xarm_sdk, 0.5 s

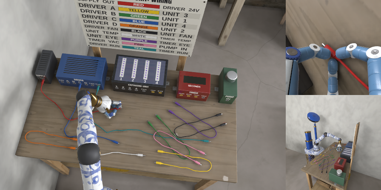R 632 15 6, 17 -54 -82, -24 79 -57, 12, tips 0 -14 133, 13 6 132, -13 6 132. Base. Camera 62 -194 1478, 41 5 -91, 12 -99 0
arm.set_servo_cartesian([632.2, 15.3, 6.3, -145.4, 0.0, -162.9])
arm.set_gripper_position(73)
arm.move_thumb(0.0, -14.0, 132.6)
arm.move_index(12.7, 6.0, 132.4)
arm.move_middle(-12.9, 6.2, 132.3)
base.move(0.0, 0.0, 0.0)

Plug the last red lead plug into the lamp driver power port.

arm.set_servo_cartesian([631.9, 14.7, 4.6, -145.3, -0.1, -162.9])
arm.set_gripper_position(22)
arm.move_thumb(0.0, -10.4, 130.7)
arm.move_index(7.1, 4.5, 129.8)
arm.move_middle(-6.7, 4.4, 129.6)
base.move(0.2, 0.0, 0.0)
